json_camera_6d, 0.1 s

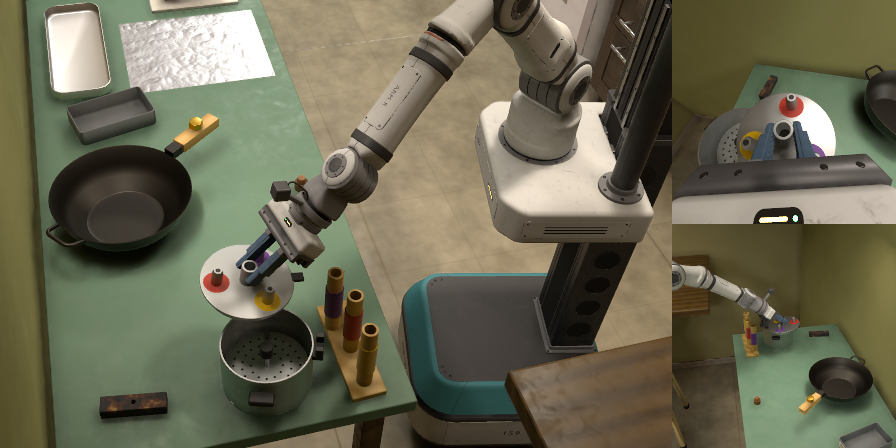R -138 75 1401, -71 67 22, -49 -70 52, 25. Camera 1250, 5 -69 -72
{"arm": {"position": [-0.138, 0.075, 1.401], "rotation": [-0.502, -0.262, -0.825, -0.493, -0.697, 0.521], "gripper": 0.025}}

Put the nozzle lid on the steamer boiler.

{"arm": {"position": [-0.121, 0.107, 1.364], "rotation": [-0.589, -0.324, -0.741, -0.351, -0.723, 0.595], "gripper": 0.000}}
